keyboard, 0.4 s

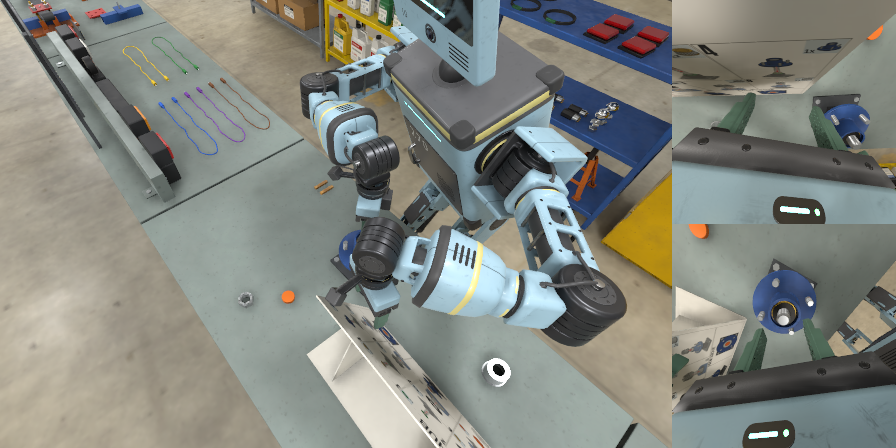R 75 687 519, 0 100 -1, 20 1 98, 52. L 69 684 314, 1 100 -1, -38 1 92, 76. Base. Camera 882, 0 80 60, 100 0 0

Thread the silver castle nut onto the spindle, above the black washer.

R> r2 B 0 0 0.2
